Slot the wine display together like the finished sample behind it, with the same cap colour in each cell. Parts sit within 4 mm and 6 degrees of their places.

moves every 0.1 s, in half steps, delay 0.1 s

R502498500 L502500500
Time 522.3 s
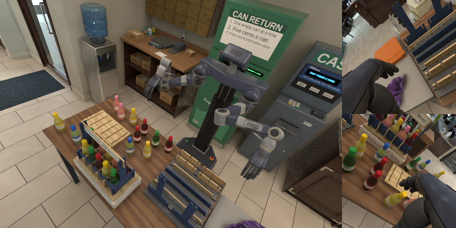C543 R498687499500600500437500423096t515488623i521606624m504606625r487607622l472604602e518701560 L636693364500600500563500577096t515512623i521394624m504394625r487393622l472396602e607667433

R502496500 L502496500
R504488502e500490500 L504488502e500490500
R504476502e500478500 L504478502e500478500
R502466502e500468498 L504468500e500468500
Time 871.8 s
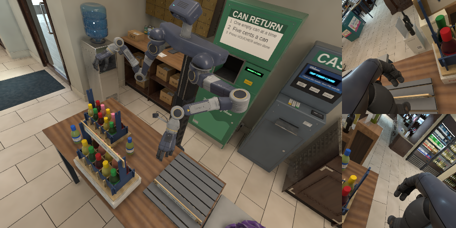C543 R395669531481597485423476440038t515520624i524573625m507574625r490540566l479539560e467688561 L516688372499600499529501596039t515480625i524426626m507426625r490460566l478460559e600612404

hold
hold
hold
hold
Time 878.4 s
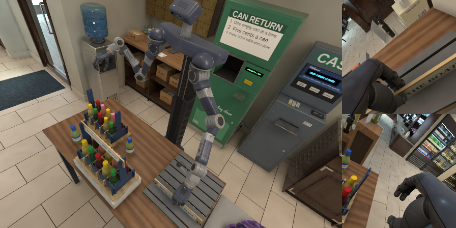C543 R396668531481597485424476440038t515520624i524573625m507574625r490540566l479539560e467688561 L545746336499600500564500577001t515463624i524447626m506447625r490460563l479460557e594668422

L502442502l501499498e524478496
L500454504r500500497l500500498e521480494
L500474502
Lt504478492m499510495r500499497l500500498
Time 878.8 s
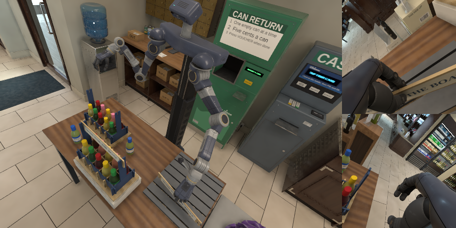C543 R396668531481597485424476440038t515520624i524573625m507574625r490540566l479539560e467688561 L545734337499600500564501577000t514463624i525449626m506446625r491460560l479460554e599664422

hold
hold
L500476502i495511495r499499499l500499499
L500452502
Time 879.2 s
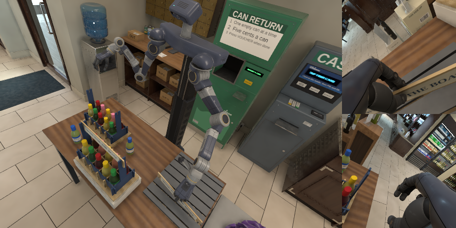C543 R396668531481597485424476440038t515520624i524573625m507574625r490540566l479539560e467688561 L545733336499600500564500577000t514463624i526449626m505446626r491459557l479460552e599664422

L502426502
L502406504500498500500i496513494r500499499l500499499
L502396504e529456491
L500392504e526452487
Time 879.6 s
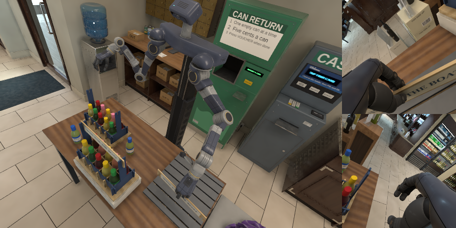C543 R396668531481597485424476440038t515520624i524573625m507574625r490540566l479539560e467688561 L545718336499600500563501577001t514463624i523448626m505446625r490458556l478458551e604660422

L498390504500500500500e522454486
L495392508500498502500e518454486
L488394517e515454488
L477398528e511456487
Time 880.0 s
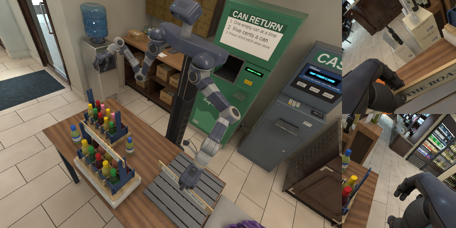C543 R396668531481597485424476440038t515520624i524573625m507574625r490540566l479539560e467688561 L545694337499600499563501578001t514463624i522448626m505446625r490458556l478458551e609649419

L463412542500498500500e509462489
L450426557e503468488
L439446568500498502500e497478488
L430466573500496502500e489488485
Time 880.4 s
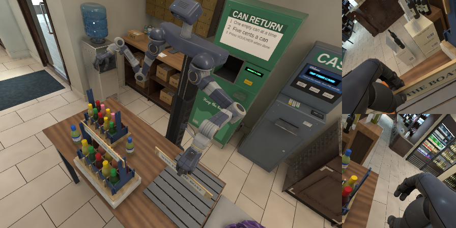C543 R396668531481597485424476440038t515520624i524573625m507574625r490540566l479539560e467688561 L537675346499600499562502579001t514463624i522448626m505446625r490458556l478458551e611641417

L428484579e484494482
L428492579500498500500e476498477
L428498579500498500500e469500473
L425500581500498502500e461502470
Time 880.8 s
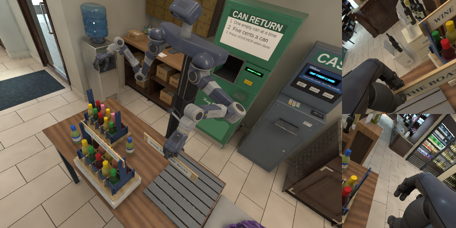C543 R396668531481597485424476440038t515520624i524573625m507574625r490540566l479539560e467688561 L520670362498600498560502580001t514463624i522448626m505446625r490458556l478458551e608639413

L425498581500498502500e449500465
L425498581500498500500e438498459
L426500579500498500500e426498458
L426500579500498502500e420494460
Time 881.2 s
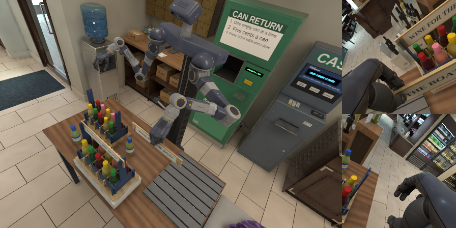C543 R396668531481597485424476440038t515520624i524573625m507574625r490540566l479539560e467688561 L504670380498600498558503581001t514463624i522448626m505446625r490458556l478458551e597639405

L426498579500498502500
L426498577500498500500
L426498577500498500500e390494475
L426500577e383494486
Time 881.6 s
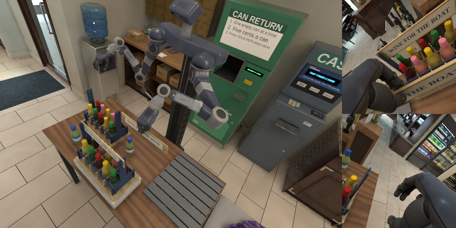C543 R396668531481597485424476440038t515520624i524573625m507574625r490540566l479539560e467688561 L486670397497600497557504582001t514463624i522448626m505446625r490458556l478458551e577638397

L424500577498498502500e380494496
L424498579500498502500e379492506
L426498577500498502500e384492516
L426498577e384492528
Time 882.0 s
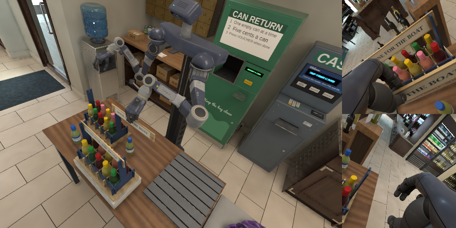C543 R396668531481597485424476440038t515520624i524573625m507574625r490540566l479539560e467688561 L469671413496600497556505583001t514463624i522448626m505446625r490458556l478458551e551637396

L426498575500498500500t505480492i498514494r500499500e390494537
L426498575500498502500e395492545
L426500577498498502500e402492552
L426500577e407492561
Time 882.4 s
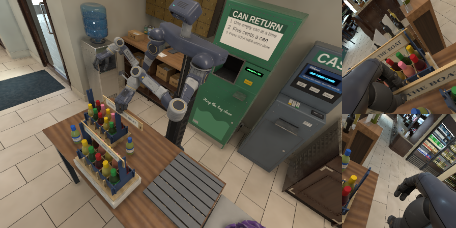C543 R396668531481597485424476440038t515520624i524573625m507574625r490540566l479539560e467688561 L451671430496600497554505584000t515463624i525449626m505446625r490457556l478458551e526635403

L426498575500498502500e415488566
L426498575i494514494m500509495e420486572
L426498575500498502500e428486577
L428498573e435486582
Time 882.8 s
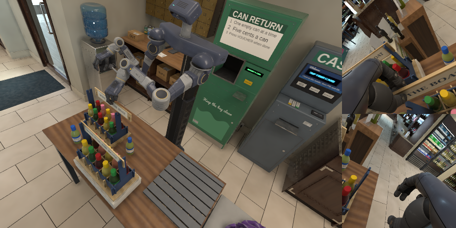C543 R396669531481597485424476440038t515520624i524573625m507574625r490540566l479539560e467688561 L434671447496600496553506585001t515463624i525449626m505446625r490457556l478458551e506633418

L431498569500498504500e443486585
L437498564e453488582
L455498550e467488565
L471498531500500502500
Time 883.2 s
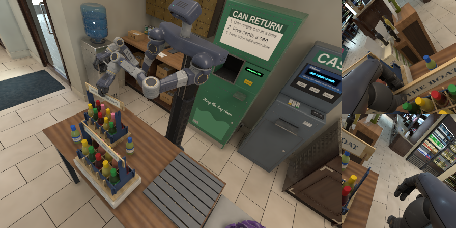C543 R395669531481597485423476440038t515520624i524573625m507574625r490540566l479539560e467688561 L418671463495600495551506586001t514463624i521448626m505447625r490457556l478458551e493629437

L487498513
hold
Lt503479492m501508496
hold
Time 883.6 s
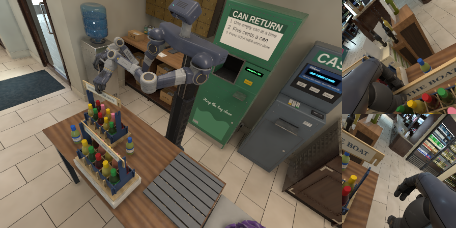C543 R396668531481597485424476440038t515520624i524573625m507574625r490540566l479539560e467688561 L413671467495600495551507586001t514463624i521448626m505447625r490457556l478458551e491628443

hold
Lm499507497
L506498501
L506498499
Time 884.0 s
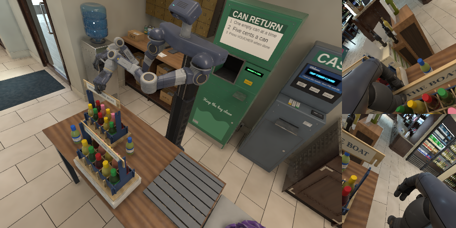C543 R396668531481597485424476440038t515520624i524573625m507574625r490540566l479539560e467688561 L413671467495600495551507586001t514463624i521448626m507447625r490457556l478458551e491628443

hold
hold
hold
hold
L504508498500502500500
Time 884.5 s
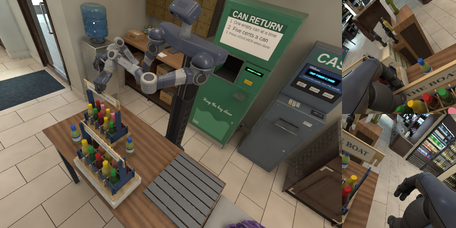C543 R396668531481597485424476440038t515520624i524573625m507574625r490540566l479539560e467688561 L413671467495600495551507586001t514463624i521448626m507446625r490457556l478458551e491628442

L506518499500504500500
L506522497502504502500
L506520497502506502500
L506520499
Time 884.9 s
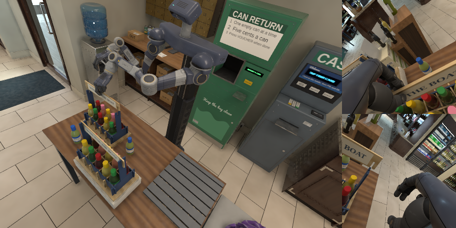C543 R396668531481597485424476440038t515520624i524573625m507574625r490540566l479539560e467688561 L413674466494600496553507585001t514463624i521448626m507446625r490457556l478458551e492631441

L504520498500504500500
L502518498
L504516498
L504516498
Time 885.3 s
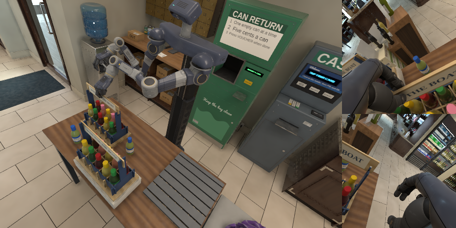C543 R396668531481597485424476440038t515520624i524573625m507574625r490540566l479539560e467688561 L414679466494600496556507583001t513463624i521448626m507446625r490457556l478458551e493633440

L504514500t505480492m499508496
hold
L504500500
hold
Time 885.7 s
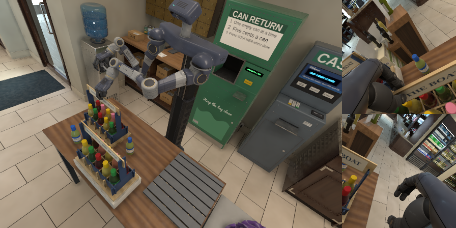C543 R396668531481597485424476440038t515520624i524573625m507574625r490540566l479539560e467688561 L414682466494600496556507583001t514463624i521448626m507446625r490457556l478458551e493635440

hold
L502502498500500502500
L502508498
L502512498500500502500
L504514500
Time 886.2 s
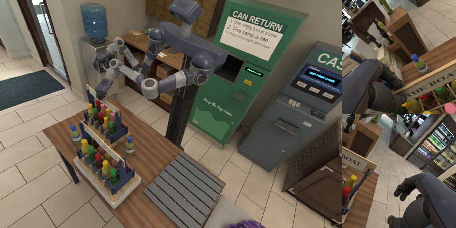C543 R396668531481597485424476440038t515520624i524573625m507574625r490540566l479539560e467688561 L414684466493600496556507583001t514463624i521449626m506447625r490457556l478458551e493636440

L504514498
L502512500
L502506500
L504502500
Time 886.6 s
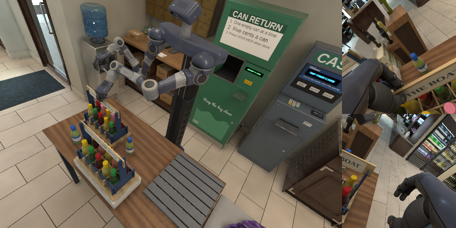C543 R396668531481597485424476440038t515520624i524573625m507574625r490540566l479539560e467688561 L413687466493600496556508583001t514463624i521449626m506447625r490457556l478458551e494637440

hold
hold
L502502500
L502504500498500498500
L502506502496500498500
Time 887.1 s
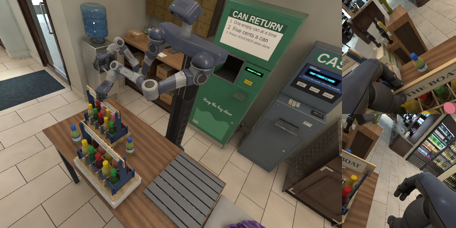C543 R396668531481597485424476440038t515520624i524573625m507574625r490540566l479539560e467688561 L413687466492600496556508583001t514463624i521449626m506447625r490457556l478458551e494638440

L502508502
L502510500498500498500
L502512502496502496500
L500514502
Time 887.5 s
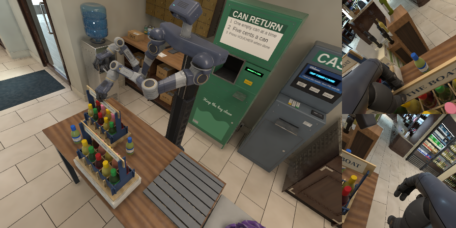C543 R396668531481597485424476440038t515520624i524573625m507574625r490540566l479539560e467688561 L413687466494600494556509583000t513463624i521449626m506447625r490457556l478458551e493637442

L500514502498500498500
hold
L502512500
hold
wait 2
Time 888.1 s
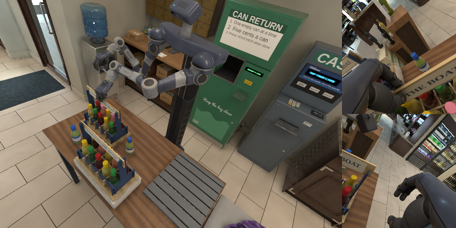C543 R396668531481597485424476440038t515520624i524573625m507574625r490540566l479539560e467688561 L413688466495600492556509582000t513463624i521449626m506447625r490457556l478458551e493637443

L504510502500502500500
Le500498498
L506510503
L506510503500502498500
L506508503
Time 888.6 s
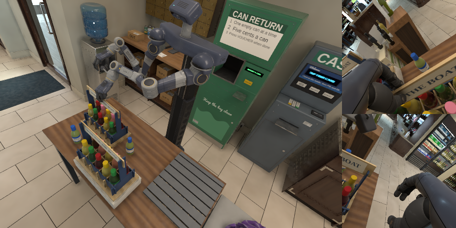C543 R396668531481597485424476440038t515520624i524573625m507574625r490540566l479539560e467688561 L413688466495600492557510582000t514463624i521449626m506447625r490457556l478458551e493636443

hold
hold
L506496501
hold
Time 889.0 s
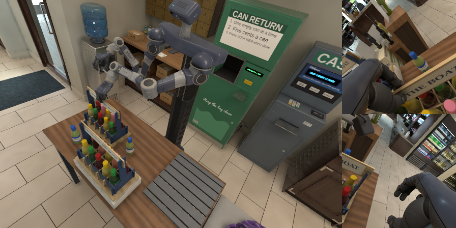C543 R395668531481597485424476440038t515520624i524573625m507574625r490540566l479539560e467688561 L413689467496600492558509581001t514463624i521449626m506447625r490457556l478458551e493637442

hold
L502502502
L502506502498500498500
L502508502496500496500
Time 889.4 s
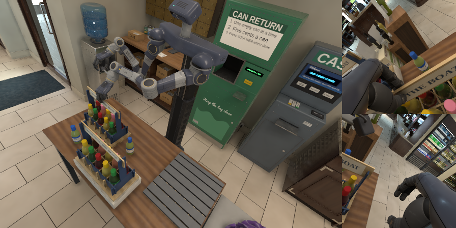C543 R396668531481597485424476440038t515520624i524573625m507574625r490540566l479539560e467688561 L413689467496600492558509581001t514463624i521448626m506447625r490457556l478458551e493637443

L504508500t505480493i499513494
L504510500498502500500
L504510500
L504506500500500500500
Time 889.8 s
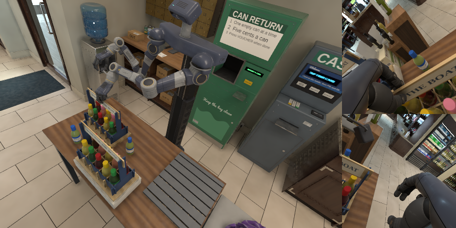C543 R396668531481597485424476440038t515520624i524573625m507574625r490540566l479539560e467688561 L413691467498599490558509581001t514463624i521448626m506447625r490457556l478458551e492638444

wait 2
Lt502490497i499507497m499504498
Lt500501500i500501500m500501500
Lt500502500i500499500m500499500
L504496500t500503500i500498500m500497500
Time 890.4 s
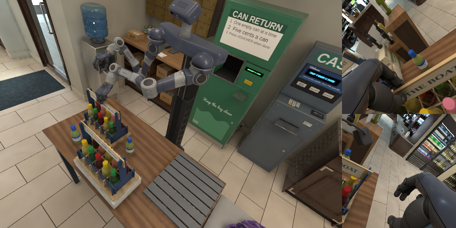C543 R396668531481597485424476440038t515520624i524573625m507574625r490540566l479539560e467688561 L413692467498599490558509581003t514464624i522447626m506446626r490457556l478458551e492638445

L504480502t500503500i500495500m500496500
L507460507t500507500i500489500m500491500r500501502l500501501
L520442516i500487499m500491500r500503503l501503503
L535434530t501504500i501492499r500502506l500501504e494470495
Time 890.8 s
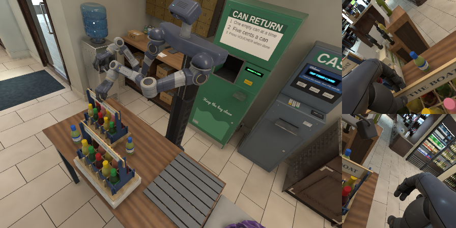C543 R395669531481597485424476440038t515520624i524573625m507574625r490540566l479539560e467688561 L414687468498599490558509581015t514469624i522440626m506439626r490458557l478458551e492637444

L556444546r500501504l500501503e496478498
L572460558r500500503l500501506e495490506
L574468560r500500502e495496512
L569470555r500500502e494498516
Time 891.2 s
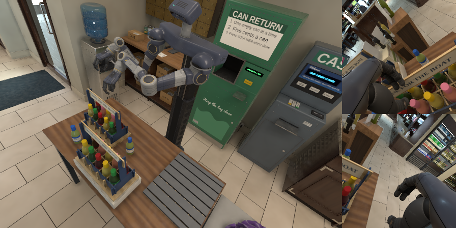C543 R396668531481597485424476440038t515520624i524573625m507574625r490540566l479539560e467688561 L425677477497599490558510581023t515472624i523434625m506435626r490459562l478460556e491632443

L554478544r500500502e494500517
L537486528r500500502e494498516
L521492514r500500502
Lr500500502
